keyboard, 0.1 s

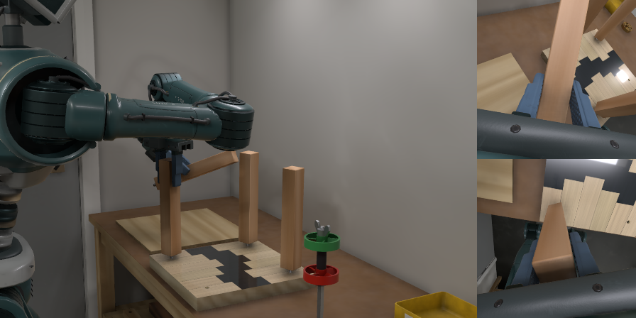R -156 334 1438, 0 100 0, 77 0 -64, 36. L -129 351 1626, 72 61 -34, -30 -16 -94, 34. Base. Camera 549, 0 20 98, 100 0 0

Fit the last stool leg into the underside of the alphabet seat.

R> z22 L> r1 e1 x34
